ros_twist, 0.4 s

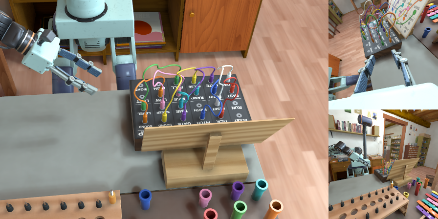R 427 25 174, 13 78 -61, 99 -17 0, 60. Base. Camera 1192 105 933, -64 11 -76, 11 99 5

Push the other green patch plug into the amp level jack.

twist: {linear: {x: 0.000, y: -0.002, z: 0.000}, angular: {x: 0.00, y: 0.00, z: 0.00}}
gripper: {position: 0.060}
cmd_vel: {linear: {x: 0.000, y: 0.000}, angular: {z: 0.000}}
